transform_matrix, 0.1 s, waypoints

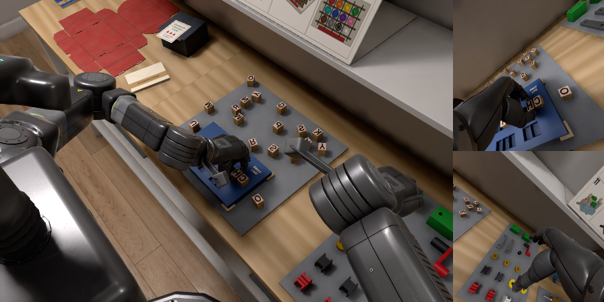R 434 -211 1032, 0 0 -100, 100 0 0, 96, tips 15 -12 123, 21 106 124, 4 106 125, -13 107 122, -28 104 102. L 406 115 823, 5 -1 -100, -100 -3 -5, 11, tips 14 -29 124, 15 -65 126, 7 -45 63, -10 -43 56, -22 -41 51. Base. Camera 115 -338 1612, 32 52 -79, 77 -63 -11
right matrix: 0.000 1.000 -0.003 0.434 1.000 0.000 -0.001 -0.211 -0.001 -0.003 -1.000 1.032; gripper: 0.096; thumb: 0.015 -0.012 0.123; index: 0.021 0.106 0.124; middle: 0.004 0.106 0.125; ring: -0.013 0.107 0.122; little: -0.028 0.104 0.102
left matrix: 0.033 -0.998 0.049 0.406 -0.999 -0.033 -0.007 0.115 0.009 -0.049 -0.999 0.823; gripper: 0.011; thumb: 0.014 -0.029 0.124; index: 0.015 -0.065 0.126; middle: 0.007 -0.045 0.063; ring: -0.010 -0.043 0.056; little: -0.022 -0.041 0.051
base: 0.000 0.000 0.000

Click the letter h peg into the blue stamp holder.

right matrix: 0.000 1.000 -0.002 0.434 1.000 0.000 -0.001 -0.211 -0.001 -0.002 -1.000 1.032
left matrix: 0.019 -0.999 0.048 0.406 -1.000 -0.020 -0.009 0.115 0.010 -0.048 -0.999 0.838; gripper: 0.016; thumb: 0.015 -0.025 0.124; index: 0.015 -0.068 0.125; middle: 0.007 -0.046 0.066; ring: -0.010 -0.043 0.058; little: -0.022 -0.040 0.053
